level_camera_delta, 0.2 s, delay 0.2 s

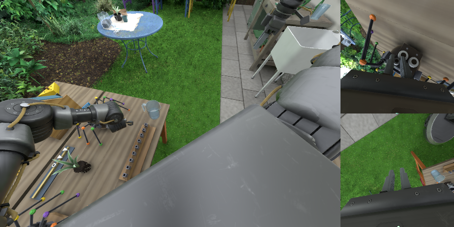R 428 291 586, -12 99 6, -45 0 -89, 16. L -369 634 373, -51 66 55, -40 38 -83, 17. Base. Camera 717, 0 84 54, 100 0 0

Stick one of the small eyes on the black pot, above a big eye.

R499500500 L497499501500500501499 B500500500
